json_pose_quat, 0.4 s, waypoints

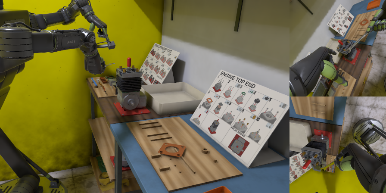R 478 33 277, 14 96 -23, -3 -22 -97, 0, tips 15 45 123, 17 53 125, 7 45 63, -10 43 55, -22 42 51. L 410 251 355, 0 -1 -100, -98 21 0, 72, tips 15 12 123, 15 -105 124, 6 -44 75, -10 -40 66, -21 -39 60. Base. Camera 705 -1100 559, -2 94 -35, 100 4 4
{"right": {"position": [0.478, 0.033, 0.277], "rotation": [0.620, -0.781, 0.057, -0.045], "gripper": 0.000, "thumb": [0.015, 0.045, 0.123], "index": [0.017, 0.053, 0.125], "middle": [0.007, 0.045, 0.063], "ring": [-0.010, 0.043, 0.055], "little": [-0.022, 0.042, 0.051]}, "left": {"position": [0.410, 0.251, 0.355], "rotation": [0.002, 0.629, -0.777, 0.002], "gripper": 0.072, "thumb": [0.015, 0.012, 0.123], "index": [0.015, -0.105, 0.124], "middle": [0.006, -0.044, 0.075], "ring": [-0.010, -0.040, 0.066], "little": [-0.021, -0.039, 0.060]}, "base": [0.000, 0.000, 0.000]}

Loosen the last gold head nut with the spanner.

{"right": {"position": [0.474, 0.037, 0.277], "rotation": [0.609, -0.779, 0.129, -0.082], "thumb": [0.021, 0.076, 0.104], "index": [0.022, 0.027, 0.111], "middle": [0.007, 0.045, 0.062]}, "left": {"index": [0.015, -0.106, 0.124], "middle": [0.006, -0.043, 0.075], "little": [-0.021, -0.039, 0.061]}}
